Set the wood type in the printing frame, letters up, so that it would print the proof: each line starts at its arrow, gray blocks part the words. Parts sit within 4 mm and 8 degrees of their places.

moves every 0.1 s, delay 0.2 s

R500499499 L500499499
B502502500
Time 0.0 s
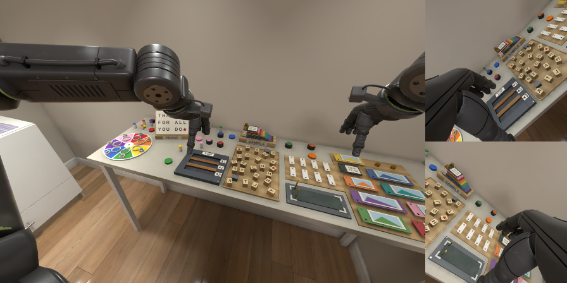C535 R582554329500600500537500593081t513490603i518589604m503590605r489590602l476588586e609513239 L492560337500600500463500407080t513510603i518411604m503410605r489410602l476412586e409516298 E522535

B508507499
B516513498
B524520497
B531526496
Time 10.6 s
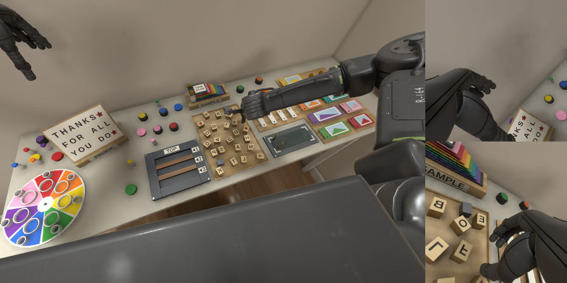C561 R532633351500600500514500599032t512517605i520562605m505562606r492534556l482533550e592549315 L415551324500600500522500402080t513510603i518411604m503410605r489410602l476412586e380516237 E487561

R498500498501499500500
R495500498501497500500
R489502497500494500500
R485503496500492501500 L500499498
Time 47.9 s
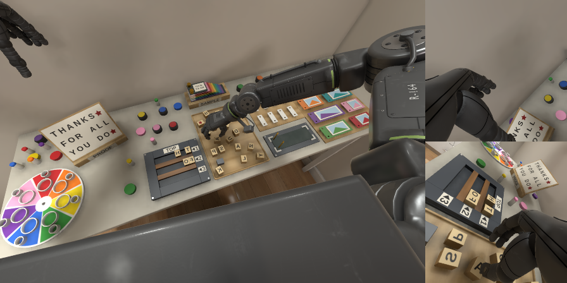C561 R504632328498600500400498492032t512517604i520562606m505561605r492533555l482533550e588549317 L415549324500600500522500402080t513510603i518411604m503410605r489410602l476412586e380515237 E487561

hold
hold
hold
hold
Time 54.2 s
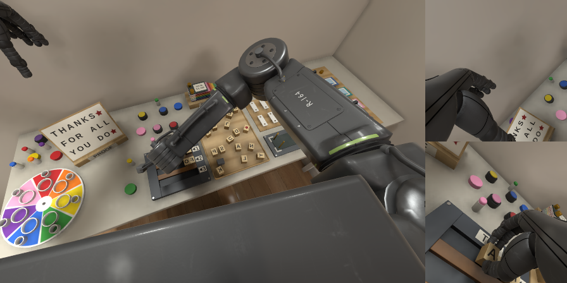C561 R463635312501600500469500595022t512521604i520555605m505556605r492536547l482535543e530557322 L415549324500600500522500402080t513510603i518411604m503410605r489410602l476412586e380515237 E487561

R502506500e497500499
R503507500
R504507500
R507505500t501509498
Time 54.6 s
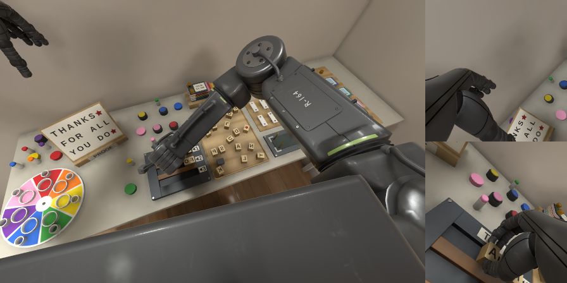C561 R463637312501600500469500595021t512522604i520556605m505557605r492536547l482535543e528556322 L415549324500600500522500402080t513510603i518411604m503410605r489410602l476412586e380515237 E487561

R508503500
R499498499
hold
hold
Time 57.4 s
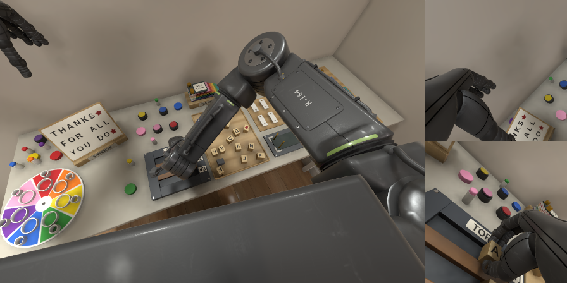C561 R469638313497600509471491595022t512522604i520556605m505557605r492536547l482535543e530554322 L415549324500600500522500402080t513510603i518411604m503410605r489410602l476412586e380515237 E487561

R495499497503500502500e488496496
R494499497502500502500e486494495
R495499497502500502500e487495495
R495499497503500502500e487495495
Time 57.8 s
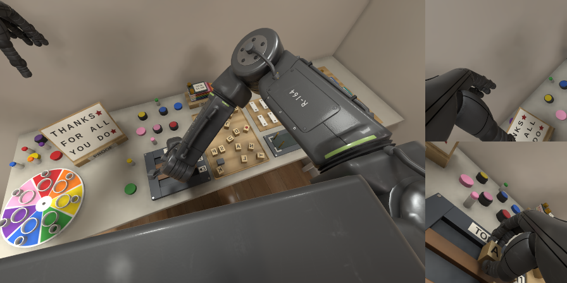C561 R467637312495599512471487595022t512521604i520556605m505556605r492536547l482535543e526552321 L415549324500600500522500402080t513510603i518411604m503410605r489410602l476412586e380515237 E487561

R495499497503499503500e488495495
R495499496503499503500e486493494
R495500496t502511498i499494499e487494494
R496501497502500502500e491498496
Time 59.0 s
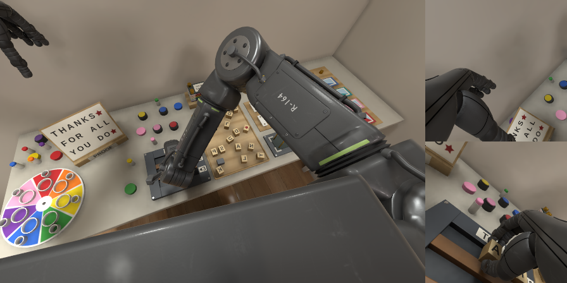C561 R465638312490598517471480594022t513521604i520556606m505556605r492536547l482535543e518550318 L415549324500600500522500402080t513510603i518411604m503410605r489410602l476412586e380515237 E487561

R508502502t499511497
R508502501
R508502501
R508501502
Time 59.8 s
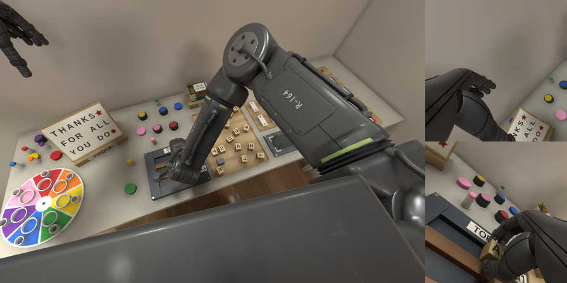C561 R469638313490598517471480594022t512522604i520556606m505557605r492536547l482535543e522549320 L415549324500600500522500402080t513510603i518411604m503410605r489410602l476412586e380515237 E487561

R502500500
R502497499
R500497499
R498497498
R496498497
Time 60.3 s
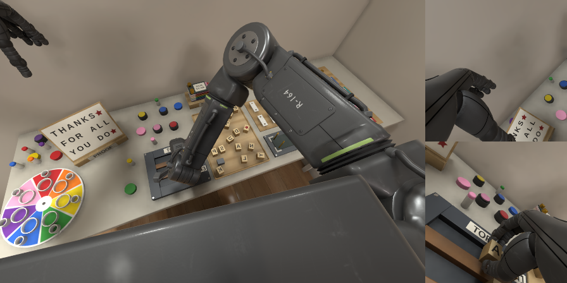C561 R469638313490598517471481594022t512522604i520556606m505557605r492536547l482535543e522549320 L415549324500600500522500402080t513510603i518411604m503410605r489410602l476412586e380515237 E487561

R495499496
R494499496500499500500
R494499497
R495499497
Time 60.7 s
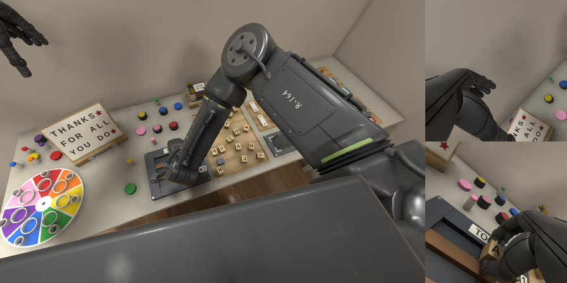C561 R467638312490598517471481594022t512522604i520556606m505557605r492536547l482535543e521549320 L415549324500600500522500402080t513510603i518411604m503410605r489410602l476412586e380515237 E487561

R495499497
R495499497e494500497
R496500497500499501500
R498502498
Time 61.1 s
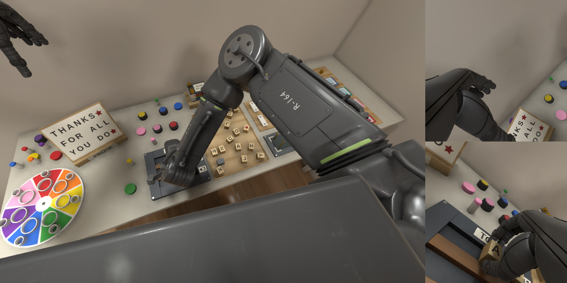C561 R465637311490598517470481594022t512522604i520556606m505557605r492536547l482535543e519550319 L415549324500600500522500402080t513510603i518411604m503410605r489410602l476412586e380515237 E487561

R500504499
R502504500
R504502501
R506502501
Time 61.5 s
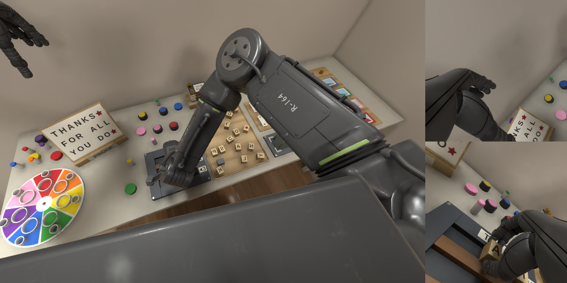C561 R464639311489598517470480593022t512522604i520556606m505557605r492536547l482535543e518550318 L415549324500600500522500402080t513510603i518411604m503410605r489410602l476412586e380515237 E487561

R507501502
R508501502
R508501502
R508501502
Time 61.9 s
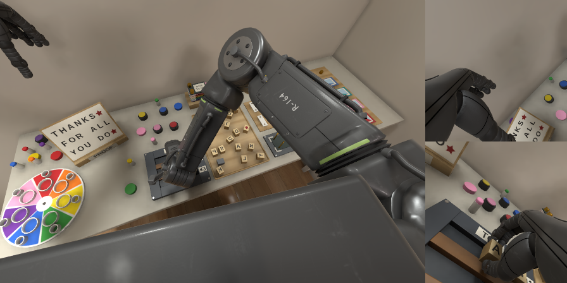C561 R465639312489598517470481593022t512522604i520556606m505557605r492536547l482535543e519551319 L415549324500600500522500402080t513510603i518411604m503410605r489410602l476412586e380515237 E487561

R508501502
R508501502
R509501502
hold
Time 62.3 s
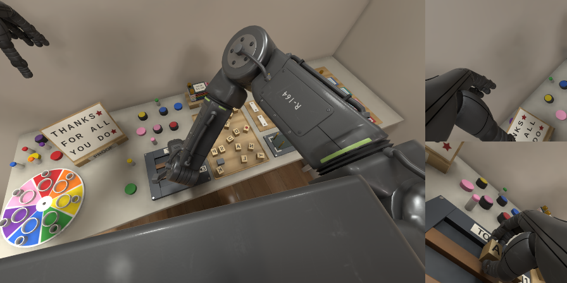C561 R467639312489598517470481593022t512522604i520556606m505557605r492536547l482535543e521550320 L415549324500600500522500402080t513510603i518411604m503410605r489410602l476412586e380515237 E487561

R505501501
hold
hold
hold
hold
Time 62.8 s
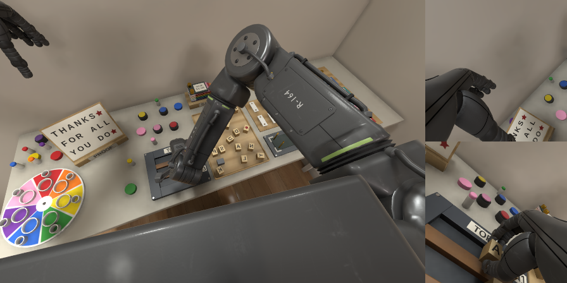C561 R469639313489598517470481593022t512522604i520556606m505557605r492536547l482535543e523550321 L415549324500600500522500402080t513510603i518411604m503410605r489410602l476412586e380515237 E487561

R502499500
R502497499
R500497499
R498498498
R495499497500500501500
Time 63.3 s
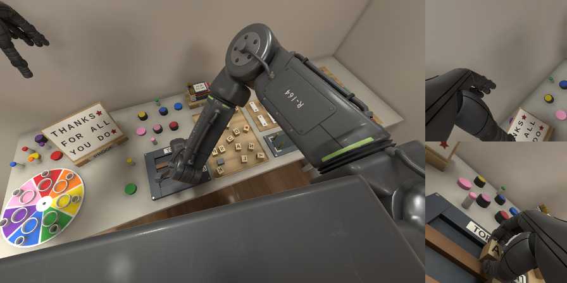C561 R469638313489598517470481593022t512522604i520556606m505557605r492536547l482535543e523550320 L415549324500600500522500402080t513510603i518411604m503410605r489410602l476412586e380515237 E487561

R494499497
R494499497
R495499497500500501500
R495499497
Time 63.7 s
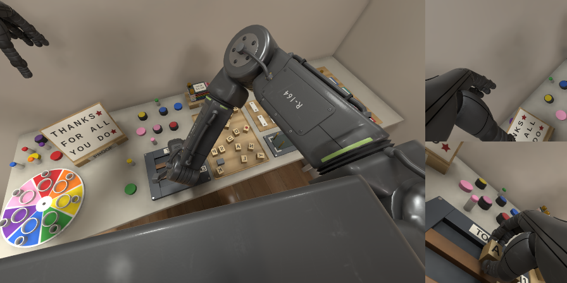C561 R467638312488598517470480593022t512522604i520556606m505557605r492536547l482535543e522550320 L415549324500600500522500402080t513510603i518411604m503410605r489410602l476412586e380515237 E487561

R495499497500500502500
R495499497
R496500498
R498502499
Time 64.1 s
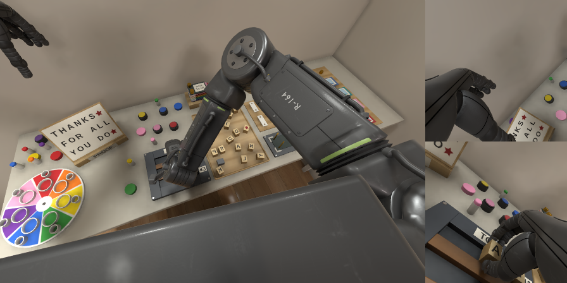C561 R465638311487598517470480593022t512522604i520556606m505557605r492536547l482535543e521551319 L415549324500600500522500402080t513510603i518411604m503410605r489410602l476412586e380515237 E487561

R500503500t502511497i499493498
R502503500
R504502500
R506502501
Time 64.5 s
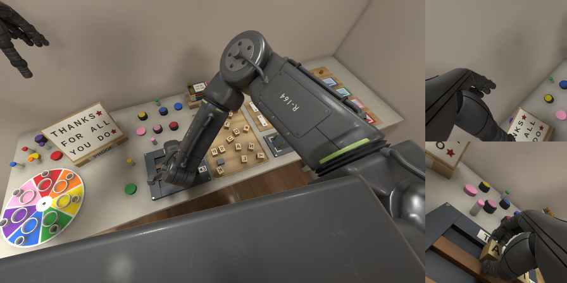C561 R464639311487598517470480593022t512522604i520556605m505557605r492536547l482535543e520552319 L415549324500600500522500402080t513510603i518411604m503410605r489410602l476412586e380515237 E487561

R508501501
R508501502499500500500
R508501502
R508501502
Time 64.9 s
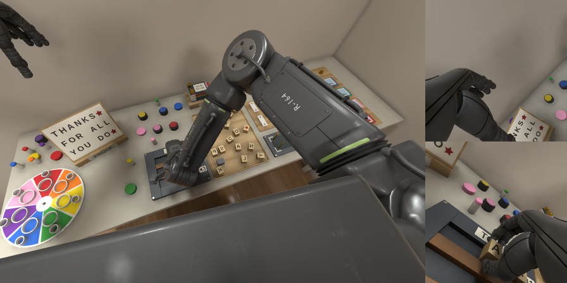C561 R465639312487598517470480593022t513522604i520556605m505557605r492536547l482535543e521552320 L415549324500600500522500402080t513510603i518411604m503410605r489410602l476412586e380515237 E487561

R508501502t500510498m501494498
R508501502
R508501502
R507501501
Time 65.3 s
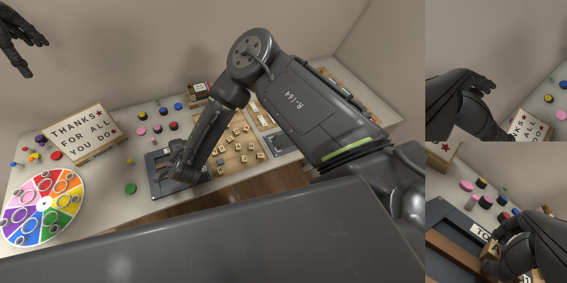C561 R468639313487598516470481594022t513522604i520556605m506557605r492536547l482535543e524552321 L415549324500600500522500402080t513510603i518411604m503410605r489410602l476412586e380515237 E487561

hold
R503501500
hold
hold
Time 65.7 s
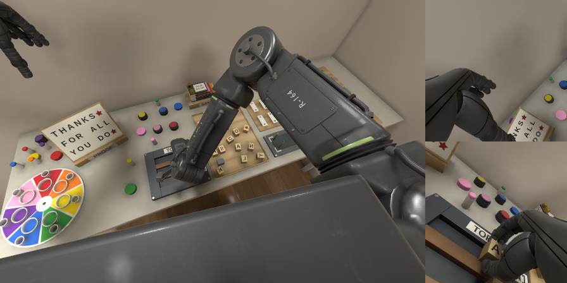C561 R469639313487598516470481593022t513522604i520556605m506557605r492536547l482535543e525551321 L415549324500600500522500402080t513510603i518411604m503410605r489410602l476412586e380515237 E487561

hold
R502499500
R501498499
R499498499
R497498498m499496499
R495498497
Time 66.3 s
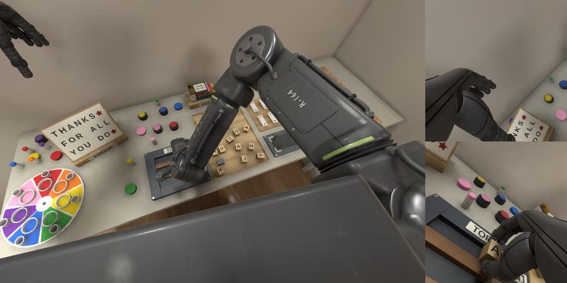C561 R469639313487598516470481594022t512521604i520556605m506556605r492536547l482535543e525551321 L415549324500600500522500402080t513510603i518411604m503410605r489410602l476412586e380515237 E487561

R494498497
R494499497
R495499497500499501500
R495499497
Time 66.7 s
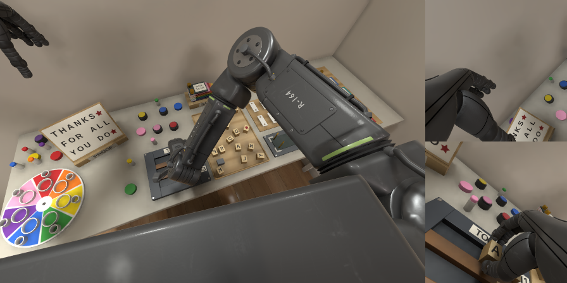C561 R467638312487598516470481594022t512521604i520555605m506556605r492536547l482535543e524551321 L415549324500600500522500402080t513510603i518411604m503410605r489410602l476412586e380515237 E487561

R495499497
R494499498
R496501498
R498503499
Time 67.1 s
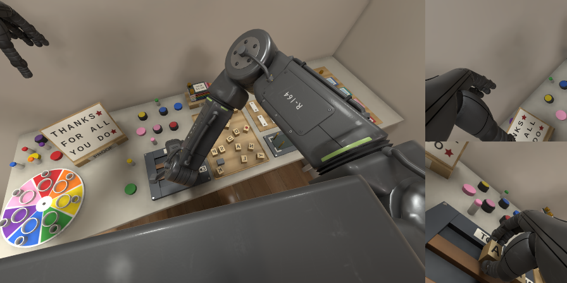C561 R465638311486598516469481593022t512521604i520555605m506556605r492536547l482535543e523552320 L415549324500600500522500402080t513510603i518411604m503410605r489410602l476412586e380515237 E487561

R501503499
R503502500
R505502500
R507502501
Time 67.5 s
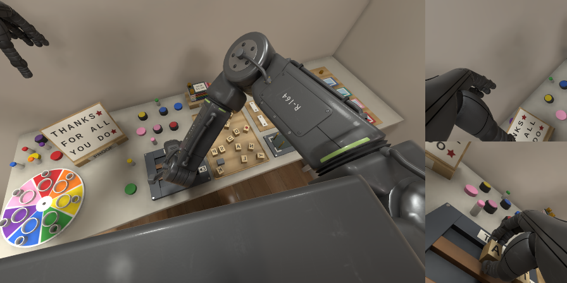C561 R464639311486598516469481593022t512521604i520555605m506556605r492536547l482535543e522553320 L415549324500600500522500402080t513510603i518411604m503410605r489410602l476412586e380515237 E487561

R508501502
R508501502
R508501502e508503503
R508501502
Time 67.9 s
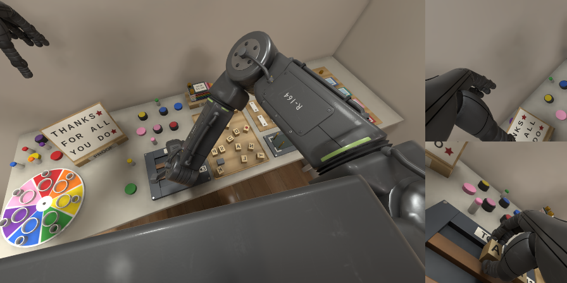C561 R466639312486598516470481593022t512521604i520556605m506557605r492536547l482535543e523553321 L415549324500600500522500402080t513510603i518411604m503410605r489410602l476412586e380515237 E487561

R508501502
R508501502
R508501502
R507501501
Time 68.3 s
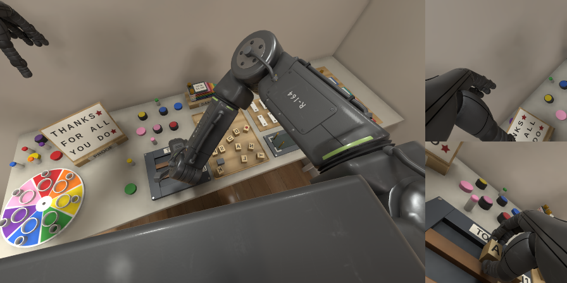C561 R468639313486598516470481593022t512521604i520556605m506557605r492536547l482535543e526553321 L415549324500600500522500402080t513510603i518411604m503410605r489410602l476412586e380515237 E487561

hold
hold
hold
hold
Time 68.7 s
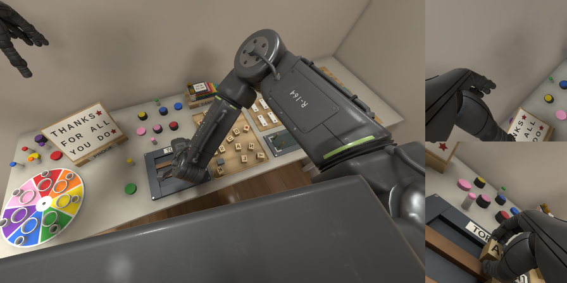C561 R469639313486598516469481593022t512521604i520556605m506557605r492536547l482535543e528553322 L415549324500600500522500402080t513510603i518411604m503410605r489410602l476412586e380515237 E487561

R502499500
R501498499
R499498498t502511497m499495498
R496499497e493497498
R495499497
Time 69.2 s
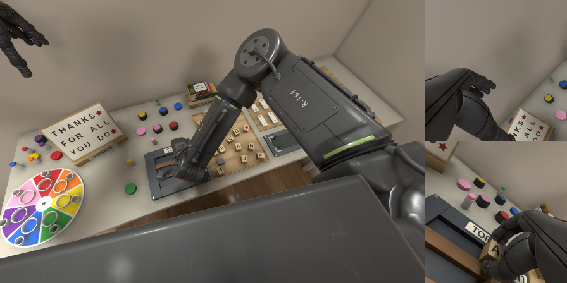C561 R469638313486598516470481593022t512521604i520556605m506557605r492536547l482535543e528553322 L415549324500600500522500402080t513510603i518411604m503410605r489410602l476412586e380515237 E487561

R494499497
R494499497500501500500
R494499497e492499497
R495499497e492498497
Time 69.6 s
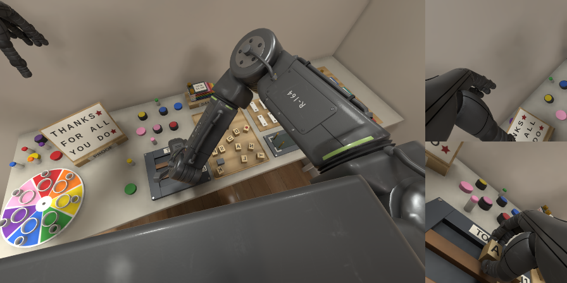C561 R467638312486598516470481593022t513521604i520556605m505556605r492536547l482535543e525552321 L415549324500600500522500402080t513510603i518411604m503410605r489410602l476412586e380515237 E487561

R495499498e492497497
R495499497
R496500498
R498502499
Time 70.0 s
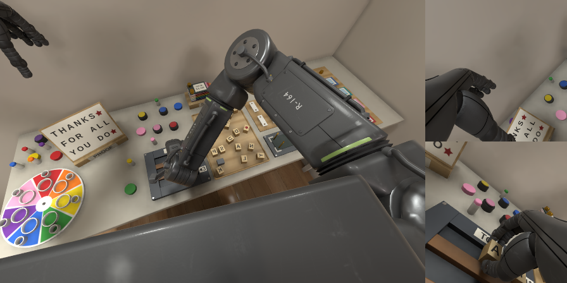C561 R465638312486598516470481594022t513521604i520556605m505556605r492536547l482535543e522552320 L415549324500600500522500402080t513510603i518411604m503410605r489410602l476412586e380515237 E487561

R500503499
R502502500
R504501500
R506501501
